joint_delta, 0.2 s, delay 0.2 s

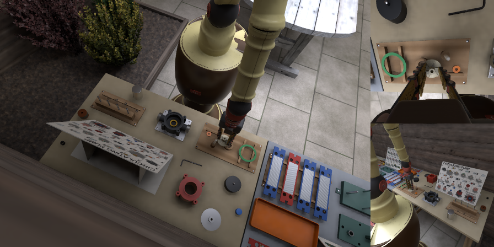R joints -29 11 42 110 15 13 15, 401 227 850, 4 9 -100, 1 -100 -9, 36. Torso joints 256. Base. Camera 827 124 1756, -41 -9 -91, -39 92 8

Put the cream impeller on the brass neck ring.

R500501499500498500503472
